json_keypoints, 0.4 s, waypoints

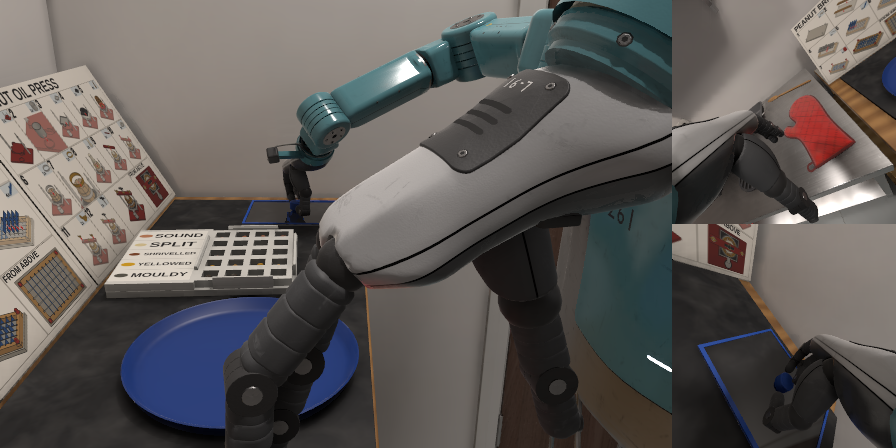R 364 -635 17, 1 -6 -100, 12 -99 6, 21, tips 17 21 106, 17 72 108, 6 43 74. L 446 244 237, 0 0 -100, -100 0 0, 96, tips 15 12 123, 21 -106 124, 4 -106 125. Base. Camera 517 422 391, -20 -92 -35, -98 21 0
{"right": {"points": [362.9, -628.5, 137.2, 361.1, -614.8, 16.2, 366.3, -655.8, 18.6], "thumb": [17.0, 21.4, 106.1], "index": [16.9, 72.4, 107.9], "middle": [6.4, 43.4, 74.1]}, "left": {"points": [446.0, 243.8, 356.7, 388.1, 243.7, 236.7, 504.1, 243.8, 236.8], "thumb": [15.2, 12.0, 123.1], "index": [21.2, -105.7, 124.2], "middle": [4.1, -106.2, 125.3]}, "base": [0.0, 0.0, 0.000]}

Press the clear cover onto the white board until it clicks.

{"right": {"points": [362.9, -628.5, 136.0, 361.8, -618.3, 15.2, 366.0, -652.2, 17.2], "thumb": [17.0, 26.4, 106.2], "index": [16.9, 67.2, 107.9], "middle": [6.4, 43.4, 74.2]}, "left": {"points": [446.0, 243.8, 356.8, 388.0, 243.7, 236.7, 504.0, 243.8, 236.8]}, "base": [-0.2, -0.2, 0.000]}
